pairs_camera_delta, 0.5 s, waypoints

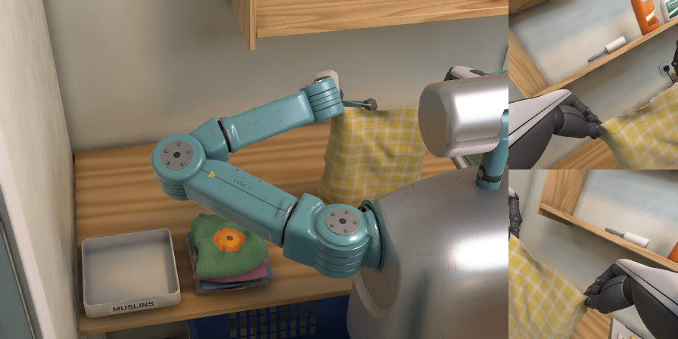R 402 -140 1605, -43 56 71, -29 -83 48, 0, tips 14 44 124, 22 48 125, 5 49 126. L 169 -129 1550, 24 46 86, 12 86 -49, 0, tips 16 -44 125, 21 -53 127, 5 -44 124. Base. Camera 1234, 1 -77 -64

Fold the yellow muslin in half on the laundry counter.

R: position x=+9 y=-2 z=-20 rotation rx=+2.4 ry=+1.3 rz=-4.6 thumb thumb_x=+6 thumb_y=+32 thumb_z=-17 index index_x=-5 index_y=-23 index_z=-12 middle middle_x=+0 middle_y=-12 middle_z=-7 | L: position x=+5 y=+16 z=-4 rotation rx=-0.4 ry=+2.9 rz=+4.4 thumb thumb_x=+4 thumb_y=-37 thumb_z=-19 index index_x=-3 index_y=+27 index_z=-13 middle middle_x=+0 middle_y=+9 middle_z=-6 | base forward=+0 left=+0 turn_left=+0.0
